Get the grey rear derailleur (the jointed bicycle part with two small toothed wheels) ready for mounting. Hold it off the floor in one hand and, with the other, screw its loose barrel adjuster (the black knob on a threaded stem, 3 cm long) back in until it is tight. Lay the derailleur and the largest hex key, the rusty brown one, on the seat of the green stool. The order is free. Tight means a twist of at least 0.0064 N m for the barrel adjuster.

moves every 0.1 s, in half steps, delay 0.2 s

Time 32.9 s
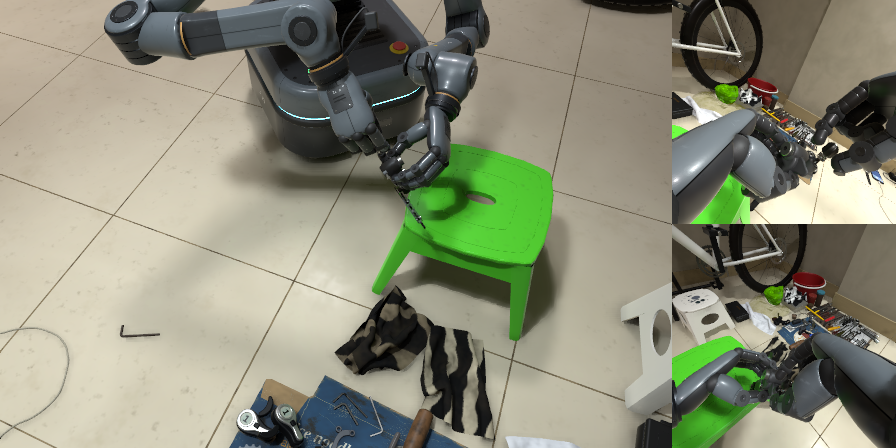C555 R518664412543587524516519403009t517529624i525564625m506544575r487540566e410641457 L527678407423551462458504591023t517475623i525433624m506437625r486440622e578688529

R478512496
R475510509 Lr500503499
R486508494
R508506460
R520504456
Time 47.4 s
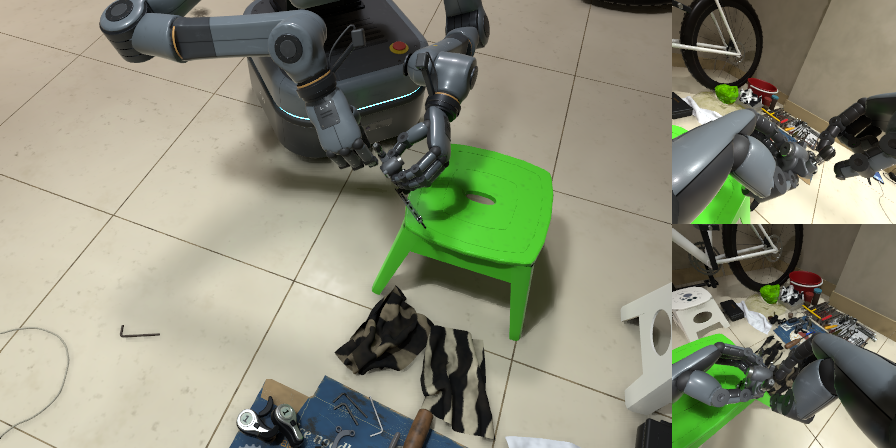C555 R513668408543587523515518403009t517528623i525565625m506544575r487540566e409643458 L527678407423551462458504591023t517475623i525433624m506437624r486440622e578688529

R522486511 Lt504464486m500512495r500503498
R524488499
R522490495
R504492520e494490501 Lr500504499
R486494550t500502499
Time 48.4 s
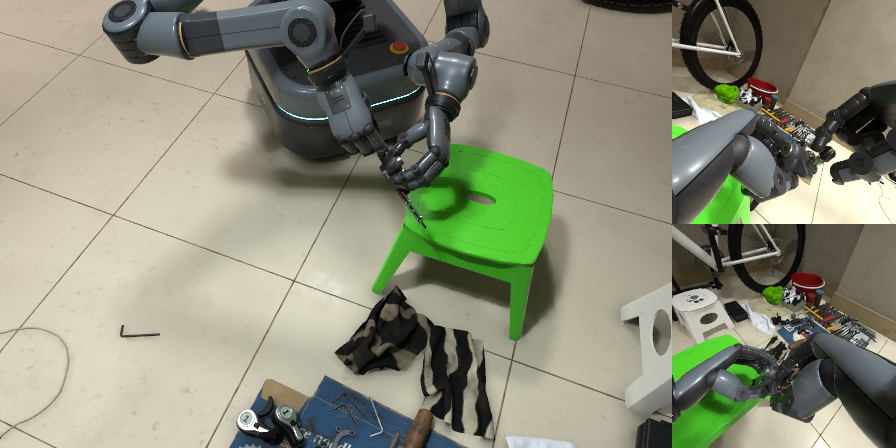C555 R517666412543587523515518403009t517529623i525564625m506544575r487540566e409642458 L527678407423551462458504591023t516475623i525434624m506437625r486440621e578688529

R479510507
R495508478
R514504450
R520498469
R515490503
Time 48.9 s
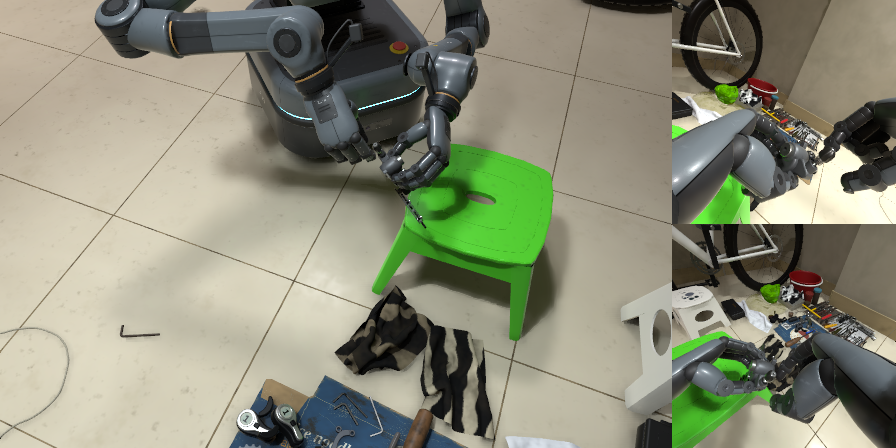C555 R513668409543587523515518403010t517528624i525565625m506544575r487540566e406641460 L527678407423551462458504591023t516475623i525434624m506437625r486440621e578688529

R517486516
R522486511
R524488499
R522488495t502503500
R505492522t501504500
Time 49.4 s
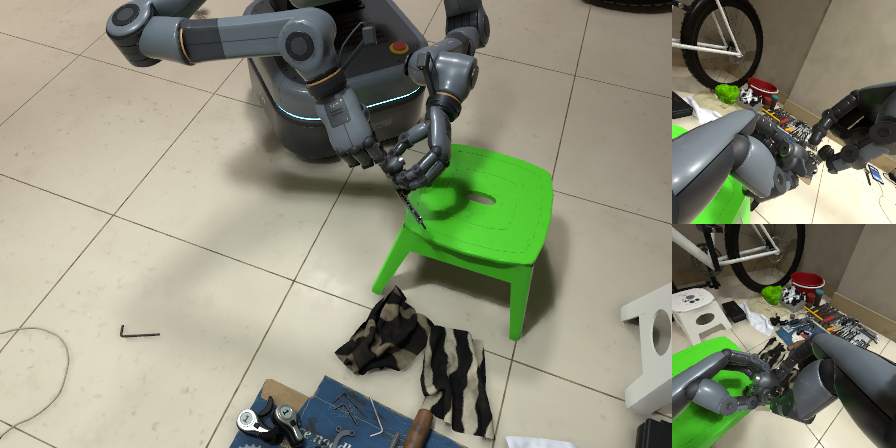C555 R517667407543587523515518403012t516526624i525564625m506544575r487540566e411643456 L528678407423551462458504591023t516475623i525433624m506437625r486440621e578688529

R486494550
R480500531t500501500
R485508497t499499500 Lt506464485
R483514484
R479512491
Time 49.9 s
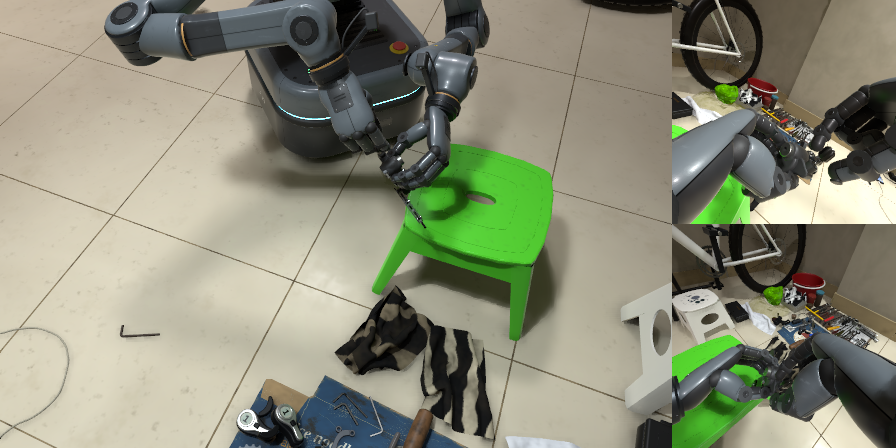C555 R518665413543587523515518403009t517529624i525564625m506544575r487540566e410642457 L527678407423551462458504591023t516475623i525434624m506437625r486440621e578688529

R477510503
R479510507
R498508479
R514504450
R520498469
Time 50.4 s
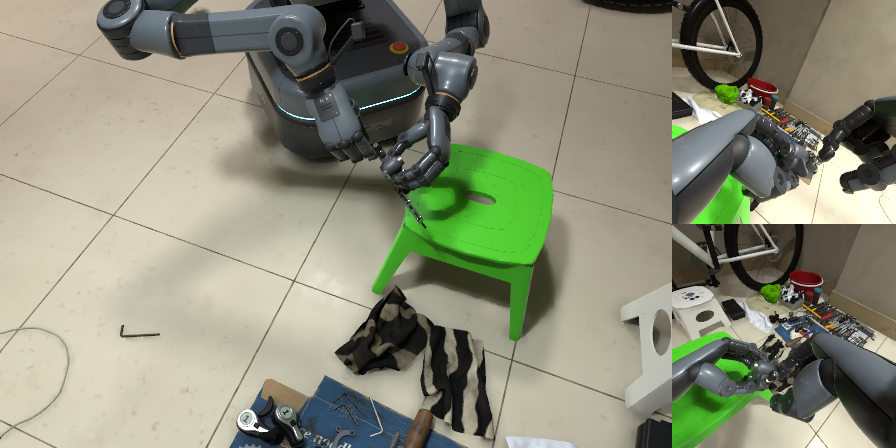C555 R513668412543587523515518403010t517528624i525565625m506544575r487540566e406642461 L527678407423551462458504591023t517475623i525434624m506437625r486440621e578688529

R515490503
R516486517
R521486509
R524488499t502501500
R522490495t502502499 Lt504464485r500502499
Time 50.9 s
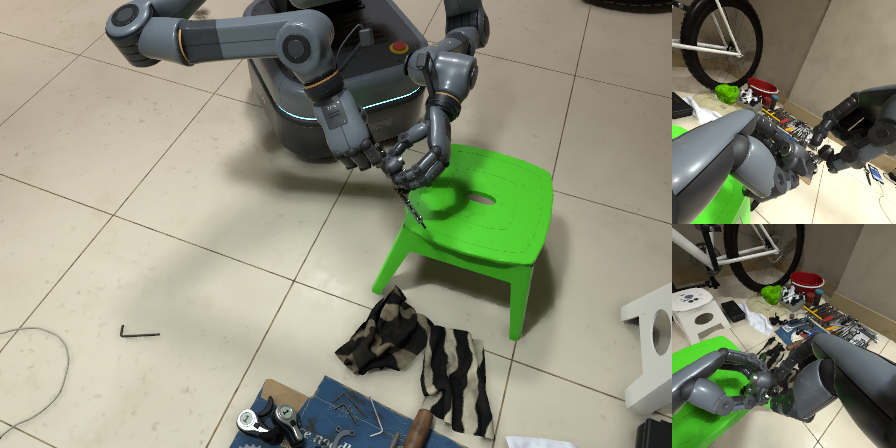C555 R517667407543587523515518403011t516527624i525564625m506544575r487540566e411643457 L527678407423551462458504591023t517475623i525433624m506437625r486440621e578688529

R502492521t502503499e494488501
R486496550t500502499e469484519
R480500531e474492518 Lr500504499
R485508497t499499500
R483512484
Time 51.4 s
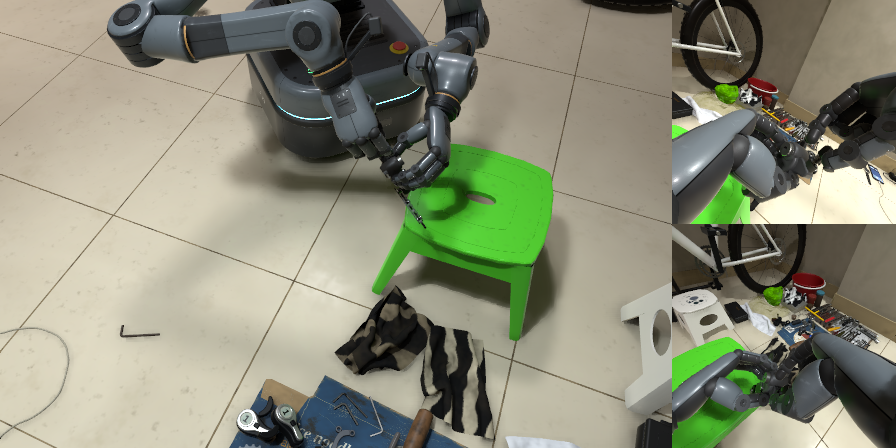C555 R519665412543587523515518403009t518529623i525564625m506544575r487540566e411642456 L527678407423551462458504591023t517475623i525433624m506437625r486440621e578688529

R479512491
R477512503
R479508511 Lr500503499
R485504510
hold
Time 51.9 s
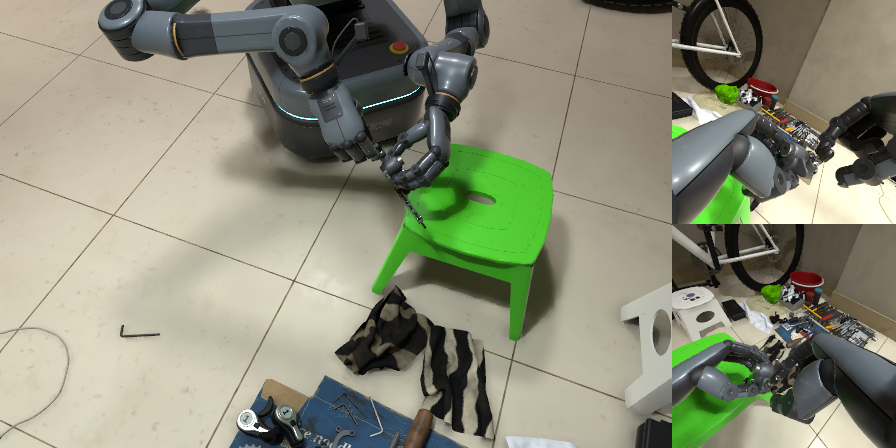C555 R514668411543587523515518403010t517528623i525565625m506544575r487540566e407641460 L527678407423551462458504591023t517475623i525434624m506437625r486440621e578688529

hold
hold
hold
R511502469
R522502443
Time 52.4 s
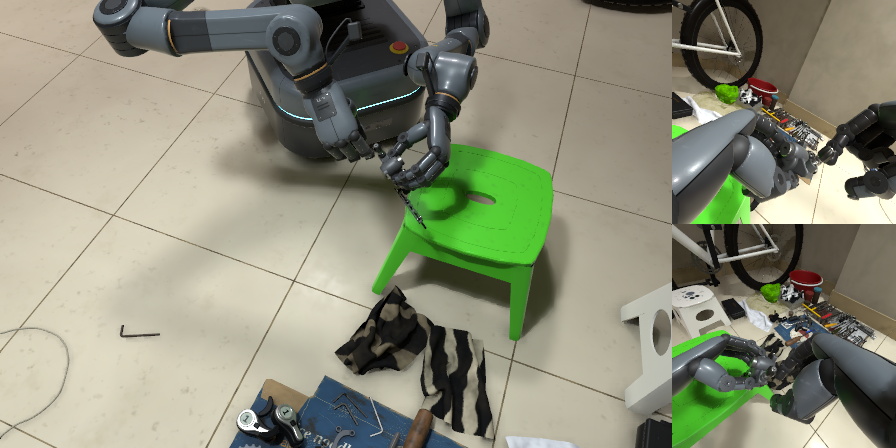C555 R512668412543587523515518403010t517528623i525565625m506544575r487540566e405641461 L527678407423551462458504591023t517475623i525433624m506437625r486440621e578688529

R521498466
R514490504
R516488517
R523486508
R526488498
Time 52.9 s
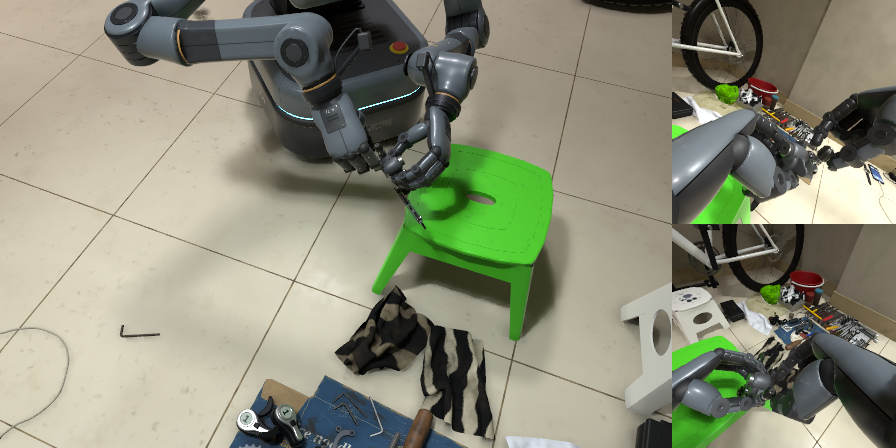C555 R516668406543587523515518403010t516528623i525564625m506544575r487540566e410643457 L527678407423551462458504591023t517475623i525433624m506437625r486440621e578688529

R522490495t502503500
R503494523
R484494551
R480500531
R485508497t499500500
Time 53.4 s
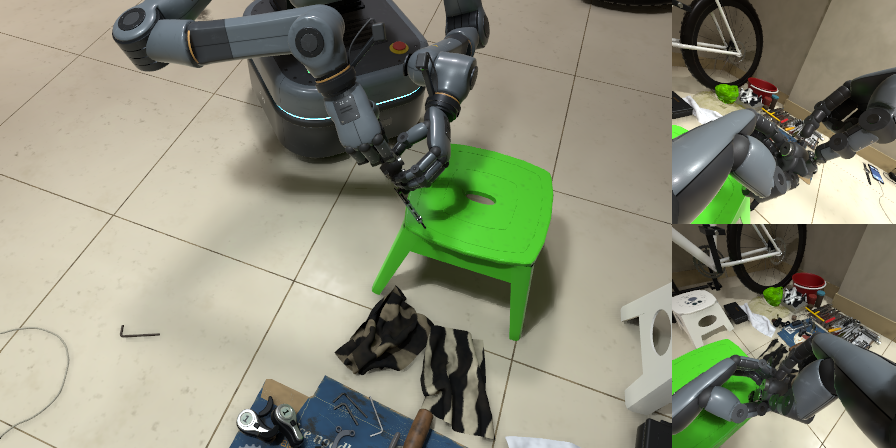C555 R521666407543587523515518403010t517527623i525564625m506544575r487540566e413643455 L527678407423551462458504591023t517475623i525433624m506437625r486440621e578688529

R483512484
R479512491
R477512503t500499500
R479510507
R498508479
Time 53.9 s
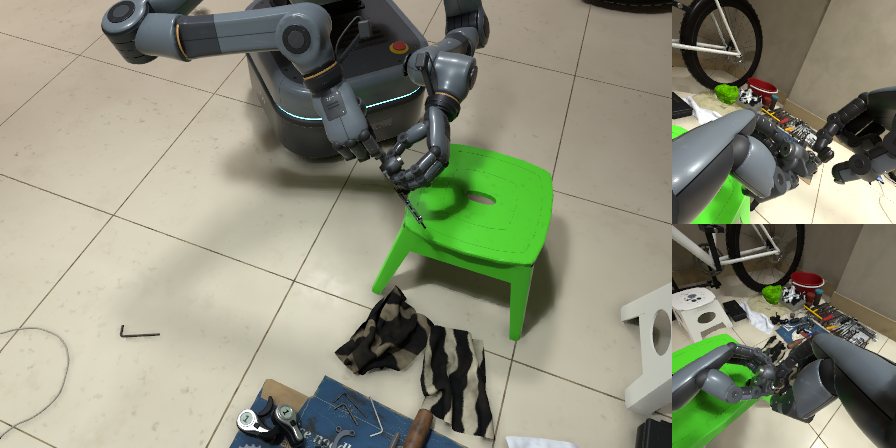C555 R515667411543587523515518403009t517529623i525566625m506544575r487540566e408642459 L527678407423551462458504591023t517475623i525434624m506437625r486440621e578688529

R514504450
R519498467
R515490503
R517486516
R522486511
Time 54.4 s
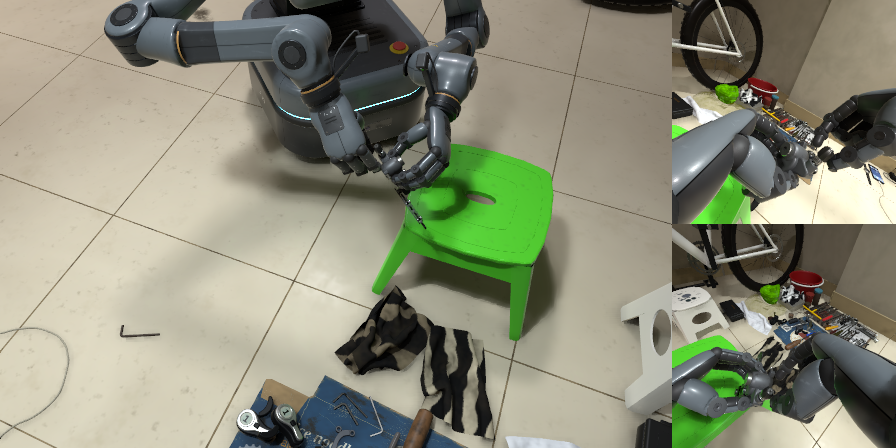C555 R515669405543587523515518403010t517528623i525565625m506544575r487540566e410643457 L527678407423551462458504591023t517475623i525433624m506437625r486440621e578688529

R524488499
R522490495t502503500
R505492518e497490499
R489494544
R482500530
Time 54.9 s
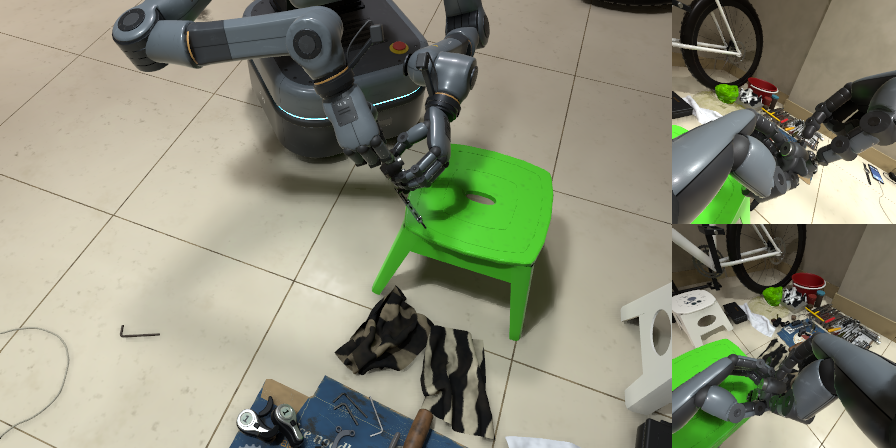C555 R521666407543587523515518403011t517526624i525564625m506544575r487540566e414644455 L527678407423551462458504591023t517475623i525433624m506437625r486440621e578688529

R480510501t499500500
R481512490
R480510492
R477512499
R478512498
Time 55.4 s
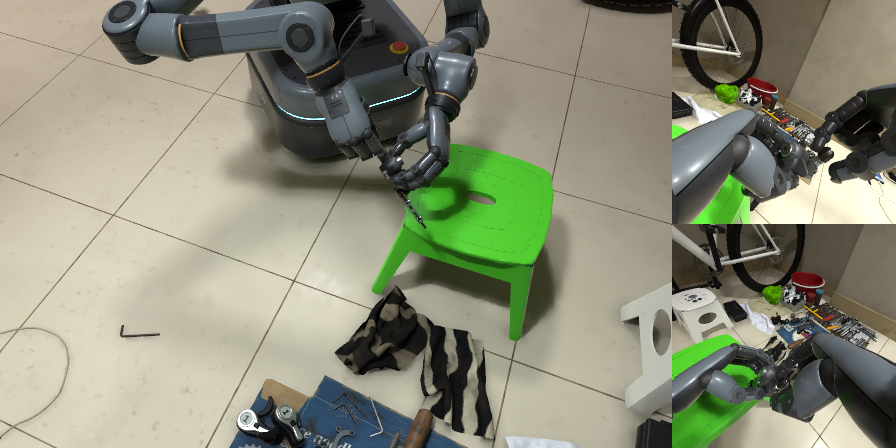C555 R517667411543587523515518403009t517529624i525565625m506544575r487540566e409642458 L527678407423551462458504591023t517475623i525434624m506437625r486440621e578688529

R494508480
R510504463
R517496477
R519488501
R519486510
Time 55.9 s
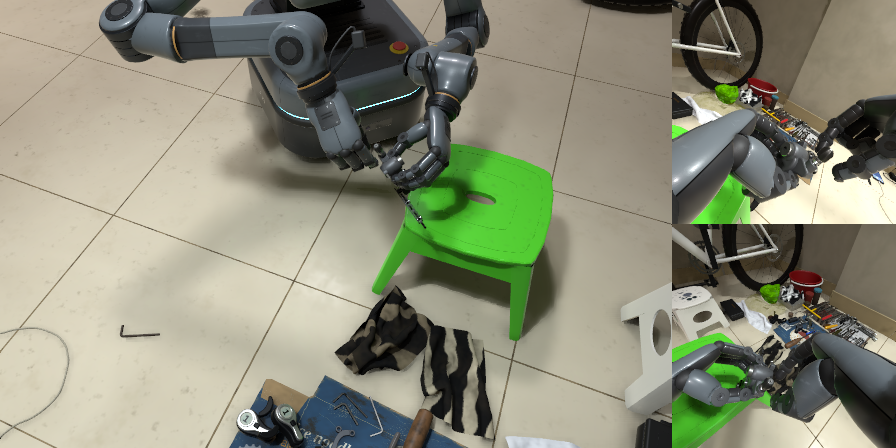C555 R514669407543587523515518403009t517529624i525564625m506544575r487540566e408642459 L527678407423551462458504591023t517475623i525433624m506437625r486440621e578688529

R520488508t501499500
R522488504 Lt504465486m500513494r499503499
R522488502t502502500
R508490520
R490496537
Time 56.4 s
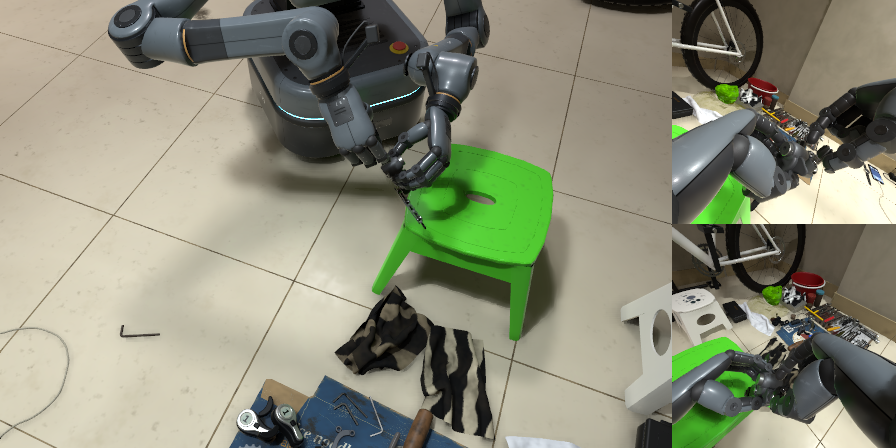C555 R519666408543587523515518403012t516526624i525564625m506544575r487540566e413643456 L527678407423551462458504591023t517475623i525433624m506437625r486440621e578688529

R481502524
R481508499
R481512490
R480512492
R478512498
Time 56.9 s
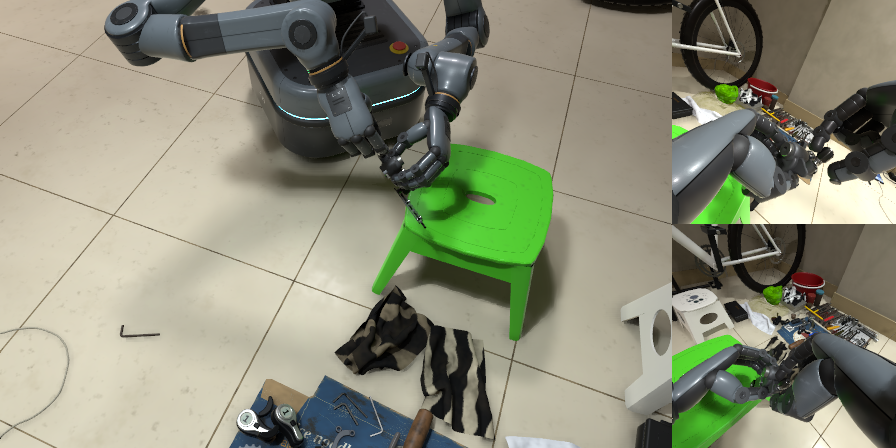C555 R518666412543587523515518403009t517528624i525565625m506544575r487540566e410643458 L527678407423551462458504591023t517475623i525434624m506437625r486440621e578688529

R478510498
R494508480
R510504463
R517496477
R517488502
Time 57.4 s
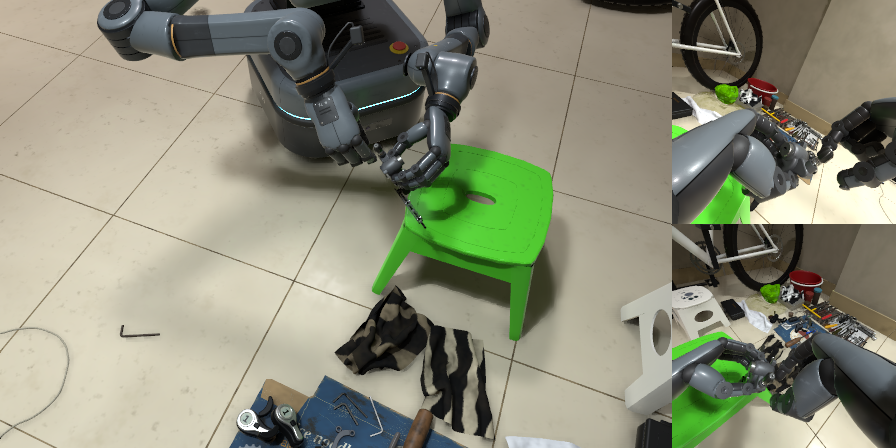C555 R513669409543587523515518403009t517528624i525564625m506544575r487540566e407642460 L527678407423551462458504591023t516475623i525434624m506437625r486440621e578688529

R519486510
R520488508
R524488503t501500500
R523488501499498498500t502501500
R500498504495490498500t502502499e488492507
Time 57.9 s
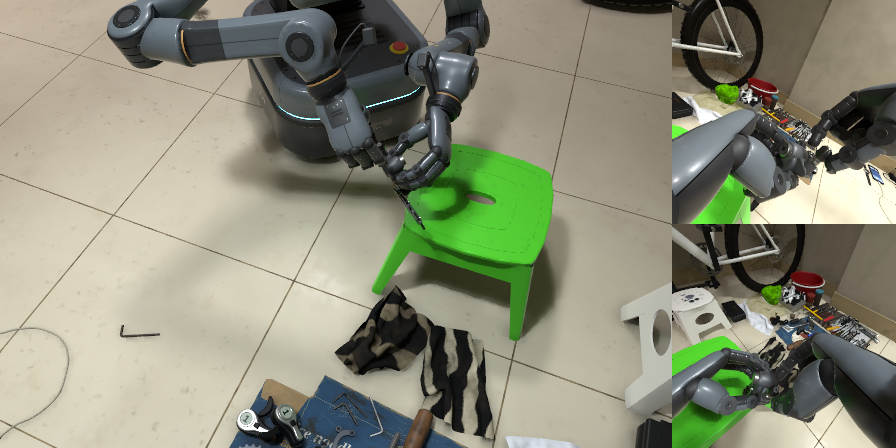C555 R517667407543587523515518403010t515528624i525564625m506544575r487540566e412643456 L528678407423551462458504591023t516474623i525433624m506437625r486439622e578688529

R476510510489480497500t501502499
R477510508486472494500
R492504502486470491500
R500498500490482494500
R500498500496494497500
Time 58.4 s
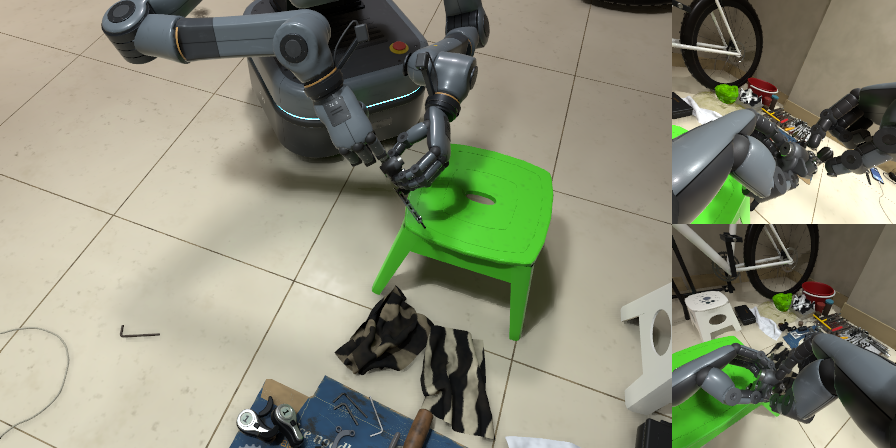C555 R517667409542588523529511405009t517528623i525564625m506544575r487540566e408642459 L527678407423551462458504591023t517475623i525433624m506437625r486440621e578688529

hold
hold
Rt499503501i499495500
hold
Rt500504500i500495500
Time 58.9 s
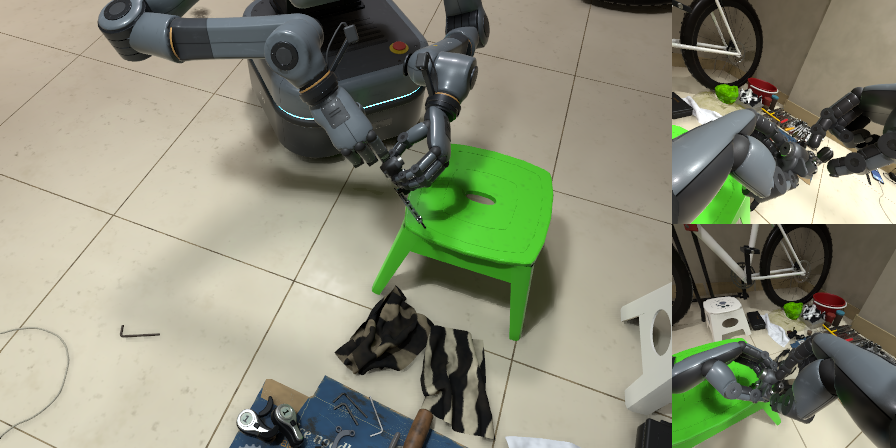C555 R517667409543587523537506407009t517529623i525564625m506544575r487540566e406642460 L527678407423551462458504591023t517475623i525433624m506437625r486440621e578688529

Rt500506500i499494500
Rt500501500i499494500
Rt500502499i500498499
Rt501506498i500495498m500500499
Rt501511497i499492497m500500497r500500497
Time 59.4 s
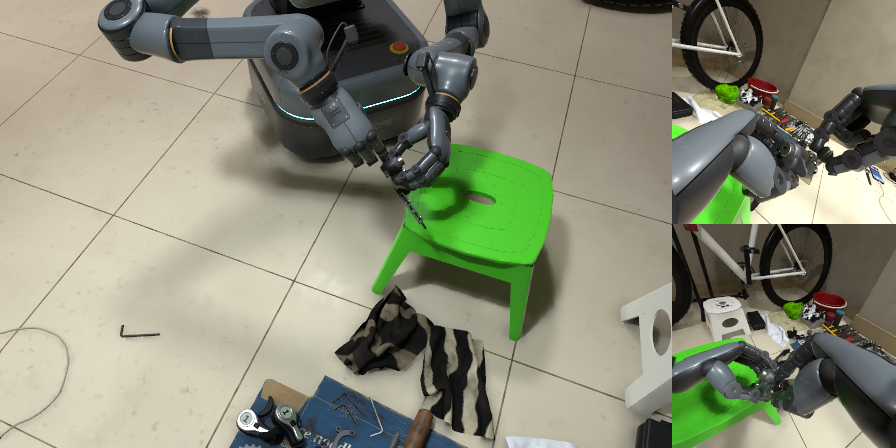C555 R517667409543587523537506407003t516532624i524558626m506544575r487540566e406642460 L527678407423551462458504591023t517475623i525433624m506437625r486440621e578688529

Rt501512497i499490496
Rm500500497r500500497
Rt502512497i499489496m500500497r500500497
Rt503512497m500500497r500500497
Rm500500497r500500497
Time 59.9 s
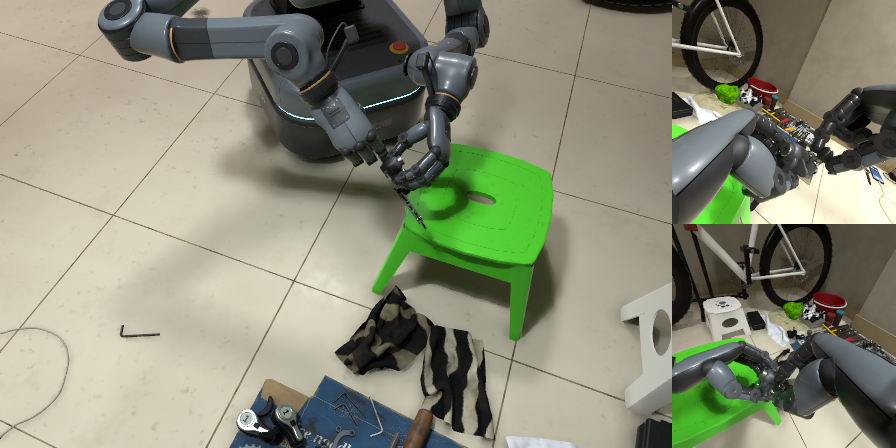C555 R517667409543587523537506407001t515533624i524557625m506544572r487540564e406642460 L527678407423551462458504591023t517475623i525433624m506437625r486440621e578688529

hold
Rt504511497m500500497r500501497
hold
hold
R498500501506510503500m500500497r500501498
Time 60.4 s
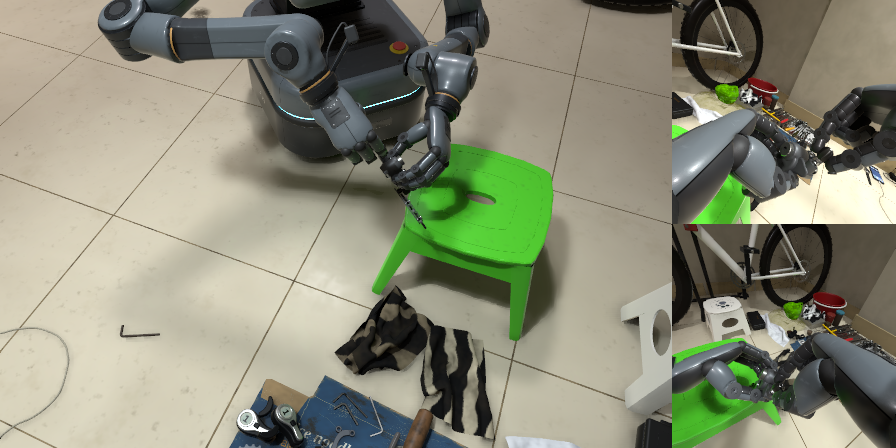C555 R517667409543587523537506407001t515533624i524557625m506544568r487540560e406642460 L527678407423551462458504591023t517475623i525433624m506437625r486440621e578688529

R499500503512522505500
R501500502513528507500
R500498500513528507500
R499498503513528507500t503508498i499492497m500501499r500501500
R499500503514528506500t503505499i499495498m500500501r500500501
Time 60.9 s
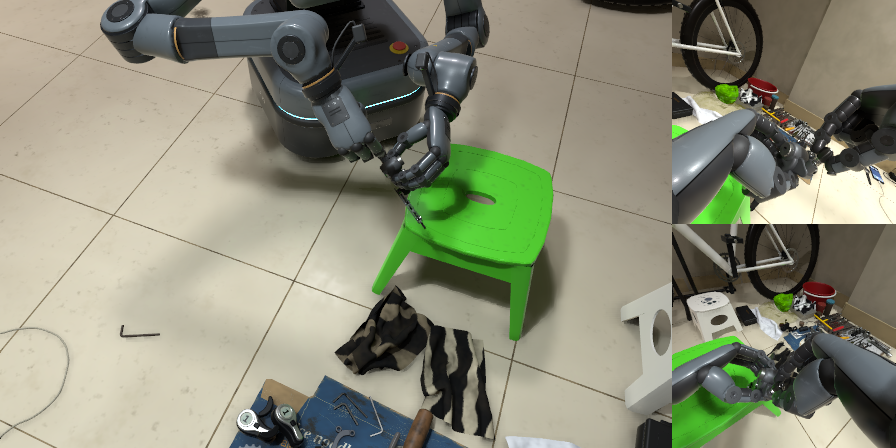C555 R517667409543587523524514404001t515533624i524557625m506544564r487542557e408643459 L527678407423551462458504591023t517475623i525433624m506437625r486440621e578688529

R501500502514528506500m500500502r500500502
R500500500514528509500m500499503
R500498500514528509500r500499502
R499498503513526507500
hold
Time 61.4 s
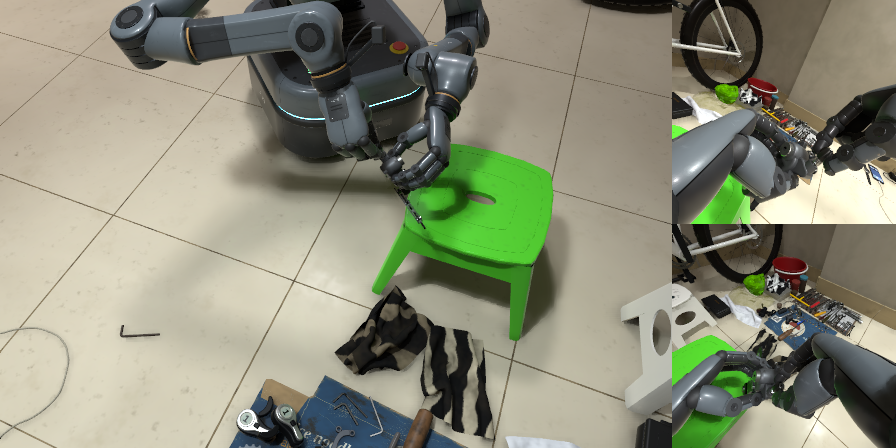C555 R517667410543587523496527404001t515533624i524557625m506544565r487542558e414643455 L527678407423551462458504591023t517475623i525433624m506437625r486440621e578688529

R500500500503504501500
R500500500t504506498m500500501r500500501
hold
Rt503505499i500496499
R500498500501504502500t500502500i500498500r500500499
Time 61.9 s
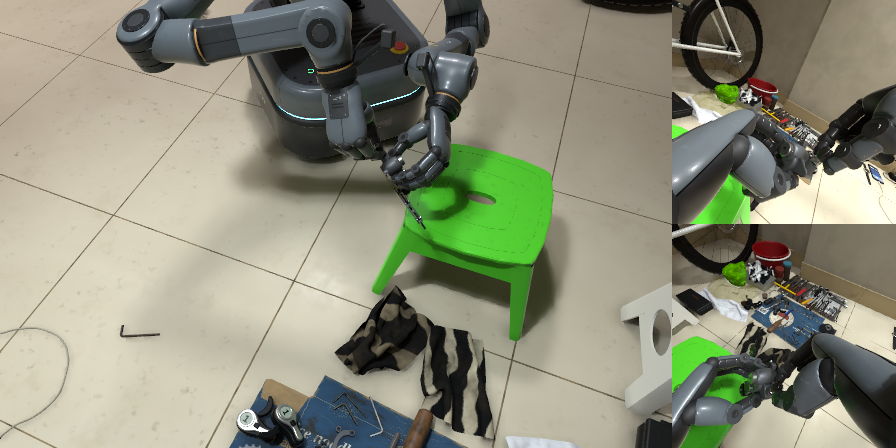C555 R517667410543587523484532407001t516533624i524557625m506544567r487541559e417643453 L527678407423551462458504591023t517475623i525433624m506437625r486440621e578687529

R500498500504508503500t499499500i500501500m500500499r500500499
R503500501505508502500t499498500
R500496500503508501500t500498500i500502500
R491478496501504502500t500497500i500503500
R477464490t501495500i501506500m500500501r500500501
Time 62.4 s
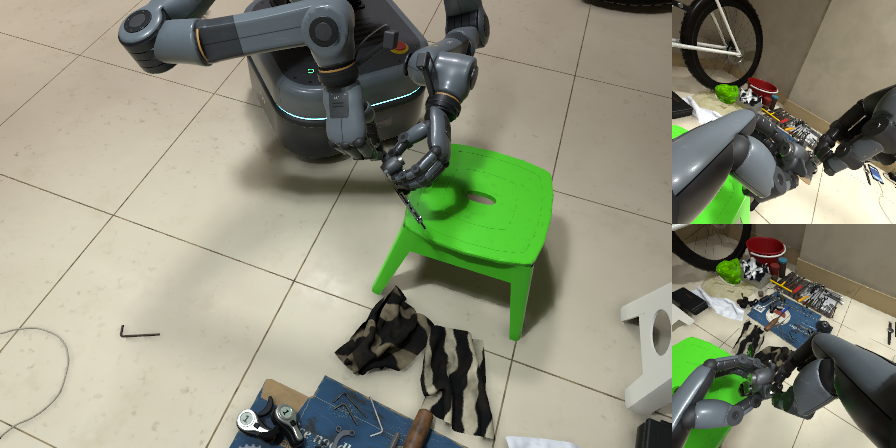C555 R517667410543587523480534408002t515532624i524558625m506544567r487541559e418643452 L527678407423551462458504591023t517475623i525433624m506437625r486440621e578687529

R451476480498498505500i501506500m500500505r500499504
R430502474497498511500t501498500m500500506r500499505 L503500501499500498500
R422528471496496514500m500500506r500499505 L518504509504500486500
R420546472494494514500m500500504r500500504e454480533 L534508518510502477500
R420554472494496514500 L545508521514502470500
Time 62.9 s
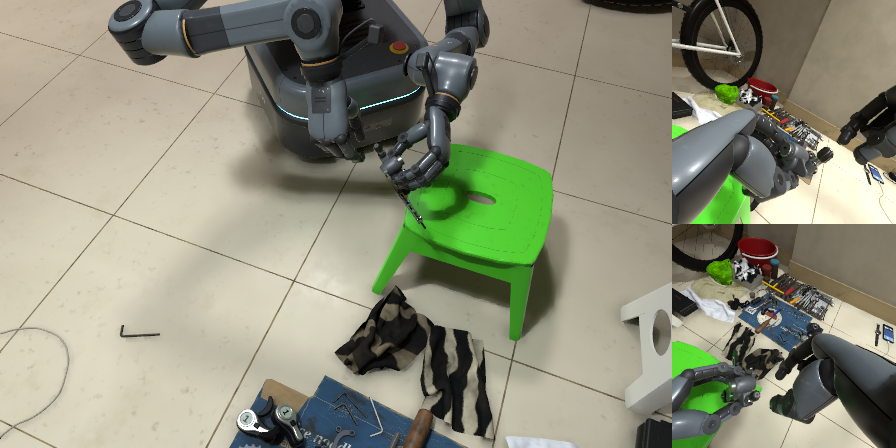C555 R507663406540589521477532408011t516526624i525565625m506544570r487540562e413639454 L527678407423551462458504591023t516475623i525434624m506437625r486440621e578688529

R420554472494496514500 L548510522514502466500
R419554470493496517500m500500501 L548512522514502466500
R419554470493496517500 L548512522514502466500
R420556472492496515500 L548512522515502465500
R422556471492496515500 L546514523515502465500
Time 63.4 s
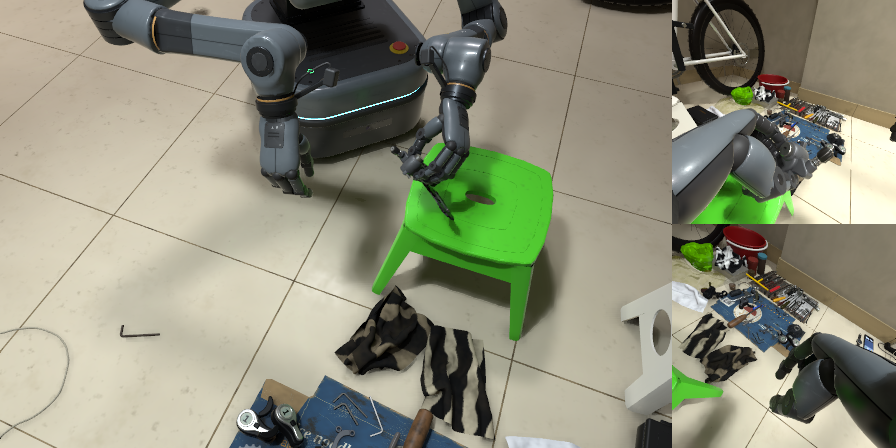C555 R487676398528594519478525406011t516527624i525566625m506544574r487540566e401635463 L538682413437572469460504592023t516475623i525434624m506437625r486440621e588683529

R420554472494496514500 L546514523515502467500
R420554472494496514500 L546514523515502467500
R420554472493494517500 L548512522515502465500e531470495
R420556472493494517500 L548514522515502465500e531470495
R419556470492496515500 L546514523514504466500
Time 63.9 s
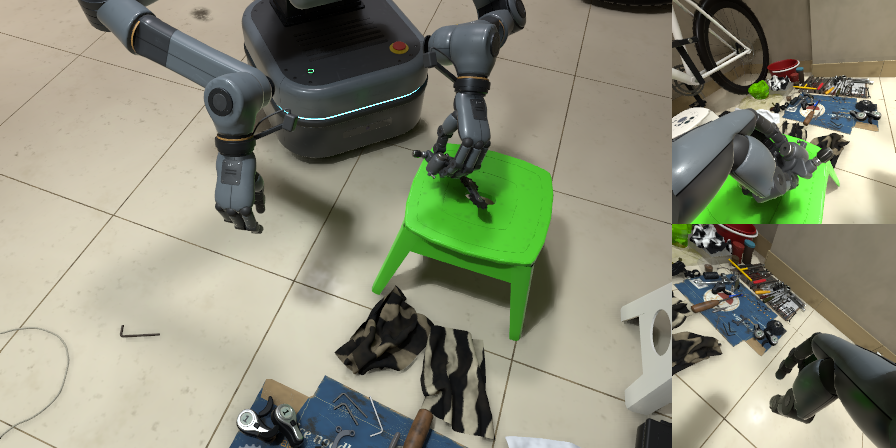C555 R462693389512598513479515403011t516527624i525566625m506544575r487540566e395633470 L553687420465592483463503593023t516475623i525434624m506437625r486440621e596677528

R419556470494496514500 L544520524515502467500
R420554472494496514500 L542532521514502470500
R420554472492496515500e498510505 L536546517513502473500
R420556472492496515500 L522550511509500482500
R422554471492496515500 L509546504
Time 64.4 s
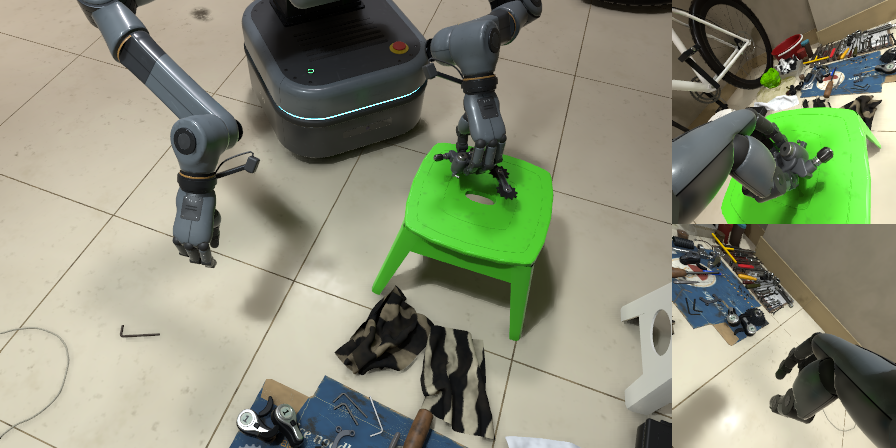C555 R440708380497600508482507402011t516527624i525566625m506544575r487540566e394635473 L566693427495600497465501594023t517475623i525434624m506437625r486440621e603671528

R421556474492496515500 L500528500
R420556472492496515500
R420556472492496515500
R422558471492496515500
R424560472492496515500
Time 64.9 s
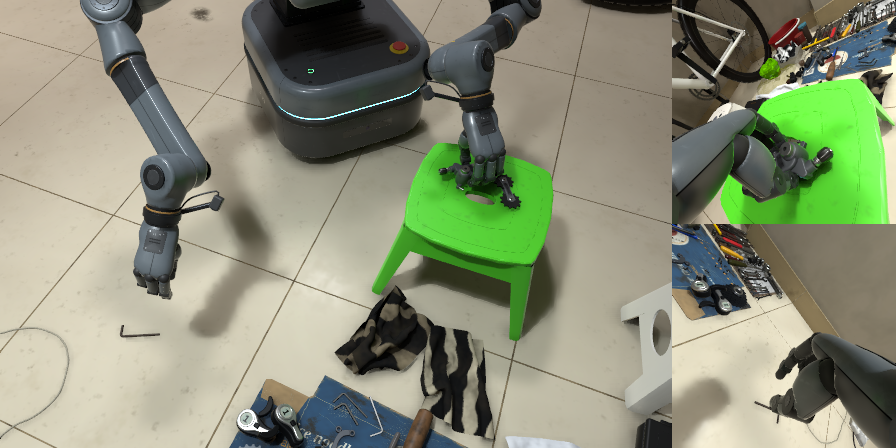C555 R420722373484599502486499401011t516527624i525566625m506544575r487540566e395642473 L569703428503600501465500594023t517475623i525434624m506437625r486440621e603672529

R431566476493496513500
R449576481496498509500
R471580488496500505500
R488570495496500502500
R497552499
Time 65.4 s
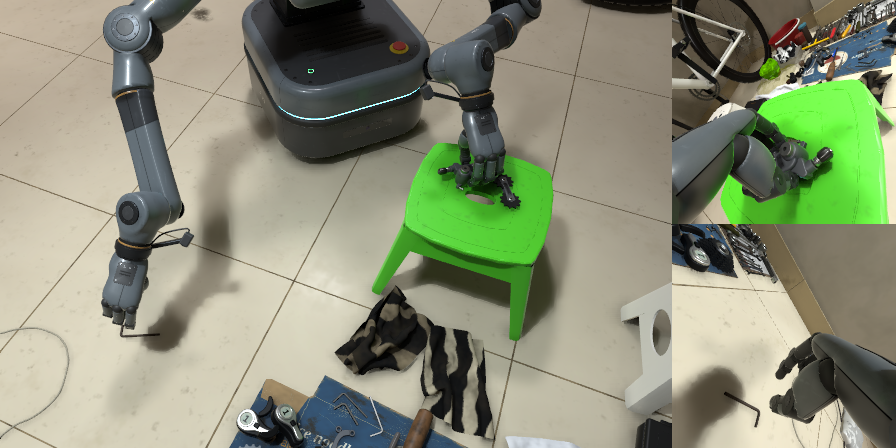C555 R398741365470595495491492401011t516527624i525566625m506544575r487540566e403655471 L569703428502600501466500594023t517475623i525434624m506437625r486440621e603672529

R502528499 Lt506464486r499503499
R502510499
hold
R502498499
hold
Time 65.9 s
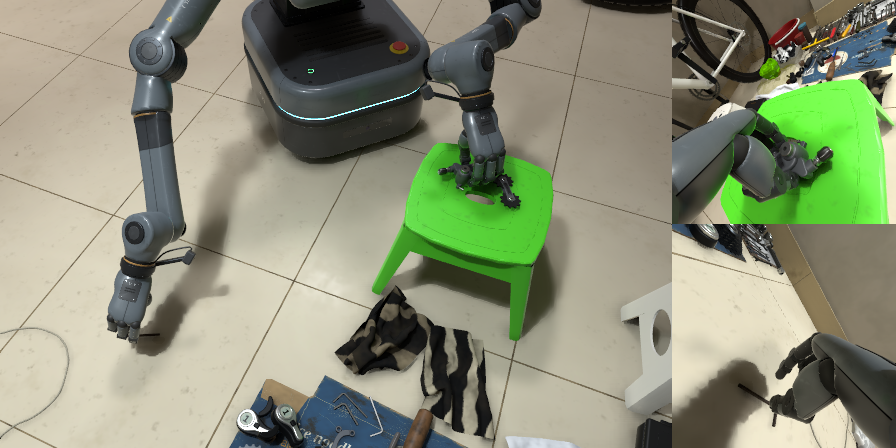C555 R396753364470595494491491401011t516527624i525566625m506544575r487540566e411664469 L569703428503600501465500594023t517475623i525433624m506437625r486440621e603672529

Rt500496501i500506501
Rt500484502i502519502
Rt500471500i503531500
Rt500466497i503532497
Rt500474496i502522496
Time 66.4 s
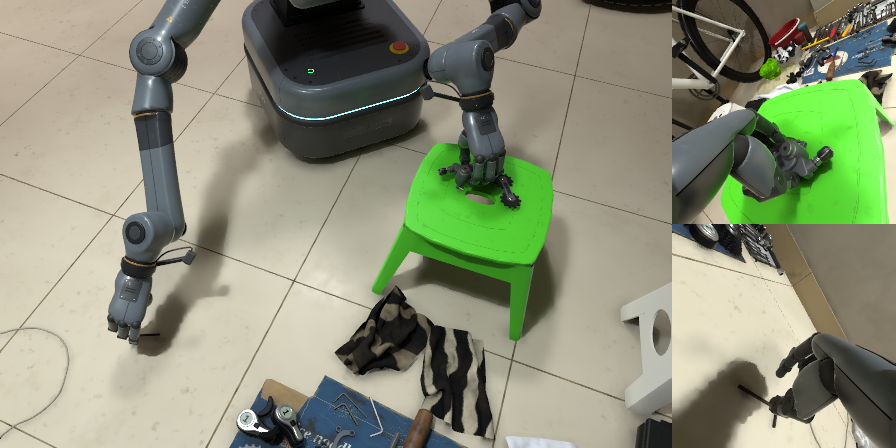C555 R397753364470595494491491401019t516522625i526572627m506544575r487540566e411664469 L569703428502600501465500594023t517475623i525433624m506437625r486440621e603672529

hold
Rt501494499
Ri500501500
Rt501503501i500499501
Rt500513502i499488502 L500502500
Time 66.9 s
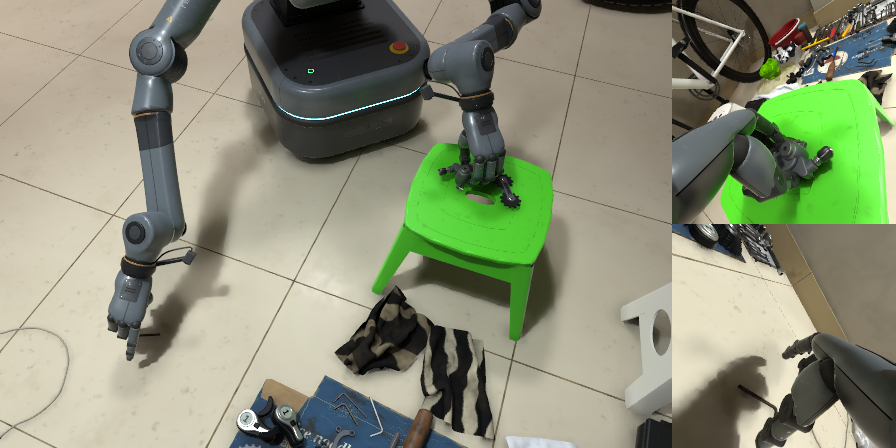C555 R397753364470595494491491401070t516487622i529605623m506544575r487540566e411664469 L569703428502600501465500594023t517475623i525433624m506437625r486440621e603672529

Rt500514502i499483500 L500506500
Rt500512501 L501510502
Rt500507500i499491492 L501510502
Ri500490486 L500512500t504464486r499503499
Rt499501496i499489486 L500498500
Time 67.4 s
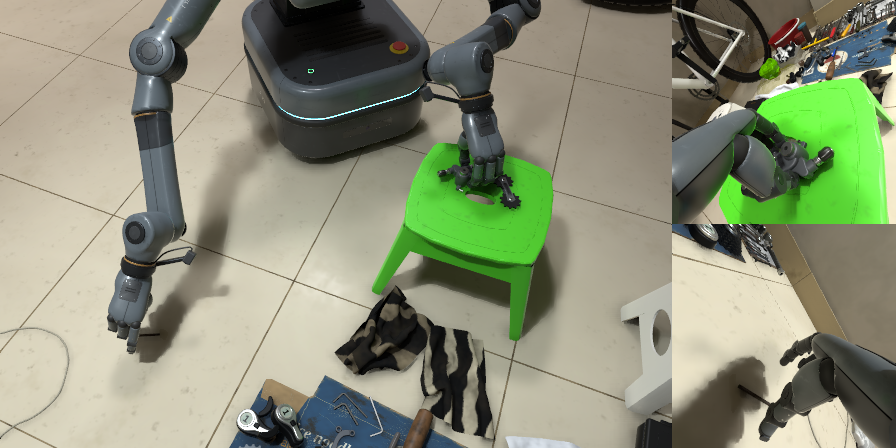C555 R397753364470595494491491401050t517500625i527589624m506544575r487540566e411664469 L569704428503600501466500594023t517475623i525433624m506437624r486440621e602673530

Rt500506492i499489491
Rt500512484i499489497
Rt500511486i499489499
Rt500509491i499495500
Rt500510497i499495500
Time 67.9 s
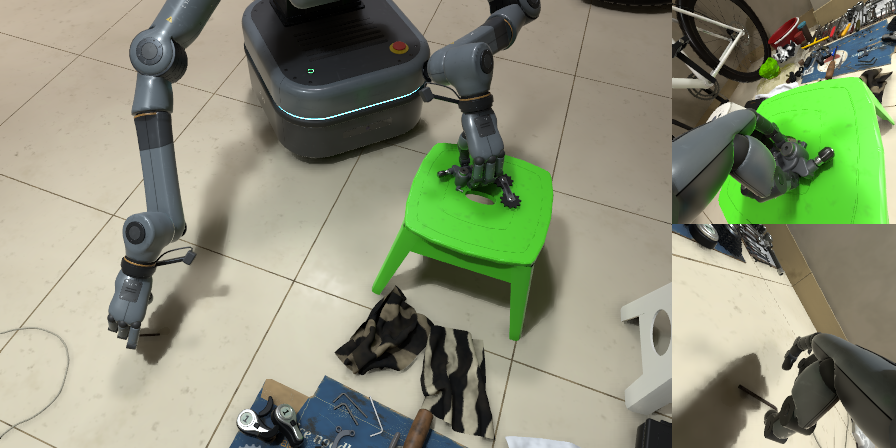C555 R397753364470595494491491401031t517510617i526573609m506544575r487540566e411664469 L569704428503600501466500594023t517475623i525434624m506437624r486440621e602673529

Rt500512499i500497500
Rt500507500i500499500
Rt501499499i500497499m500500499r500500499
Rt500497500i500499500m500501500r500500501
Rt500501500m500501500
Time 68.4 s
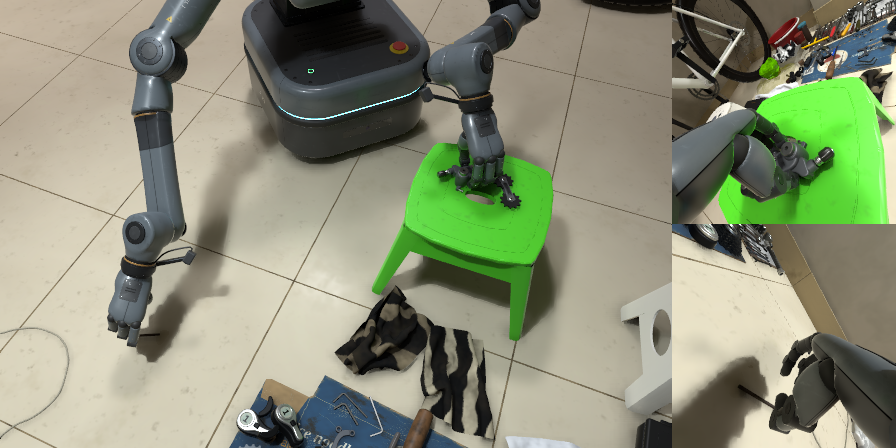C555 R397753364470595494491491401012t517526608i526565609m506544575r487540566e411664469 L569704428503600501465500594023t517475623i525434624m506437624r486440621e602673529

Rm500500501r500500501
Rt500504500
R498502501t500501500i500499500 L500500500t502479494i499513496m500507497r500502500
R498506501t500503499i500497499m500500498r500500498 Lt500498500i500501500m500501500r500501500
R497508504t500500499i500499500m500500499r500500499 Lt500501500i500499500m500499500r500499500
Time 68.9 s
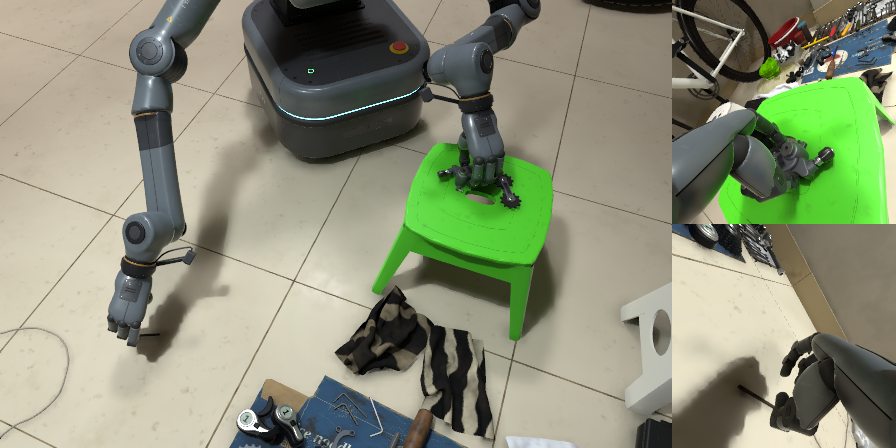C555 R397753364470595494491491401011t517526608i525563609m506544575r487540567e411664469 L569704428503600501465500594023t517475623i525434624m506437624r486440621e602673529

R497510504t500503499i500498499m500500499 Lt500501500i500498500m500498500r500498500
R497510504501498497500t500501501i500502501m500500501r500500501 L500492500t500501500i500498500m500498500r500497500
R496510502t500501501 L500472500t500502500i500498500m500497500r500497500
R495510503 L502446504t500506499i501492500m500490499r499490500
R499510503 L506426506t500508499i501492500m500489500r499489499
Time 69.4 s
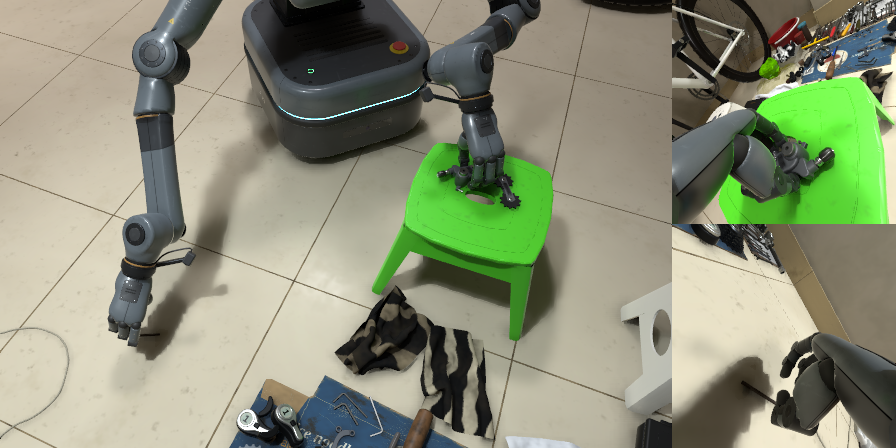C555 R396755365470595494491491401007t517529607i525561608m506544574r487540566e412665469 L569703428503600501465500594028t517478624i526431624m506435625r486438621e602673529

R496510502 L522426516t500505500i501494500r499489500
R496510502 L545436533t500501500i500499500r499493500
R499510503 L559450548
R500508500 L567462555t500498500e542482562
R500510500 L573470557e541480569
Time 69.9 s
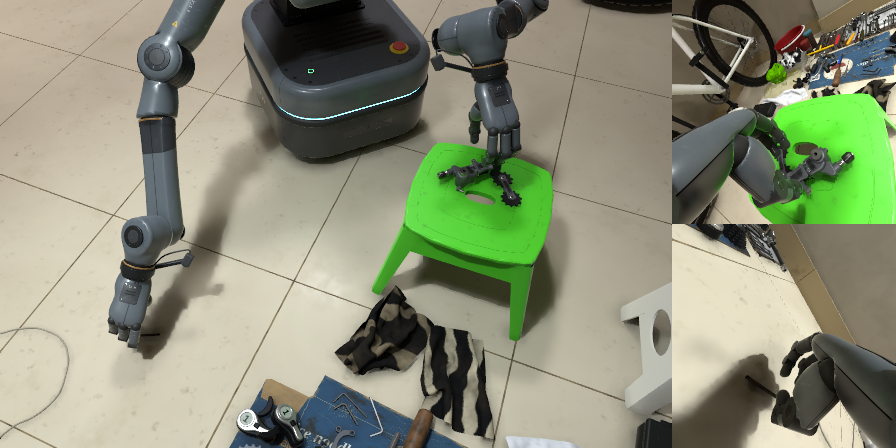C555 R395758366471595494492491401008t517529608i525563609m506544575r487540567e415667469 L574686433503600500465501594045t517485623i526423624m506424625r485425621e607669530

R500510500 L573472557
R500510500 L573474557
R500508500 L566476553
R500510500 L557480544
R500512500 L545484535500500500500
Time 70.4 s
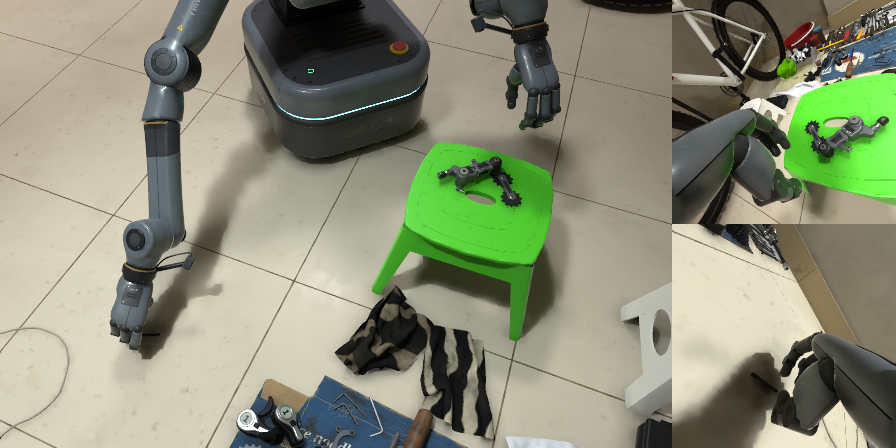C555 R395760366471595494492491401008t517529608i525563609m506544575r487540567e418669468 L593678448503600500466501594043t517483623i526424624m506424625r485423621e616664549

R500508500 L531490524
R500504500502500499500
R500500500 L504498503
hold
hold
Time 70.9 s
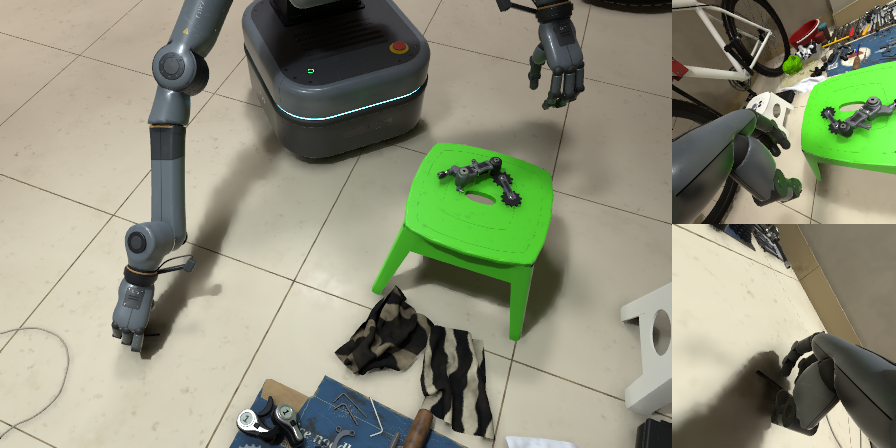C555 R395763366471596495492492401008t517529608i525563609m506544575r487540567e421670467 L603674457503600500466501594043t517483623i526424624m506424625r485423621e618662560

R498502501
R498508501
R500510500
R500514500
R501516502
